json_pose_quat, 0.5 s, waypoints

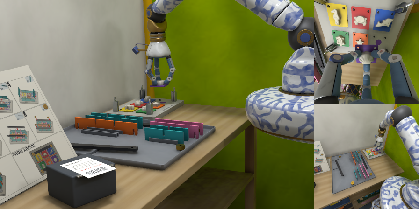R 607 -105 913, -2 1 -100, -40 -92 0, 29, tips 0 -22 146, 19 11 146, -21 12 146. Base. Camera -255 1605 1286, 44 -86 -24, -89 -45 -4
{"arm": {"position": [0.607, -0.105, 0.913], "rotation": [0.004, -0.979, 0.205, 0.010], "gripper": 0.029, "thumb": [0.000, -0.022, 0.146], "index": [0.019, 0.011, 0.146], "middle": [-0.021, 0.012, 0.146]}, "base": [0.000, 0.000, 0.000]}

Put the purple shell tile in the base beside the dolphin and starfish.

{"arm": {"position": [0.625, -0.141, 0.859], "rotation": [0.005, -0.969, 0.246, 0.005], "gripper": 0.014, "thumb": [0.000, -0.018, 0.145], "index": [0.014, 0.009, 0.143], "middle": [-0.015, 0.009, 0.143]}}
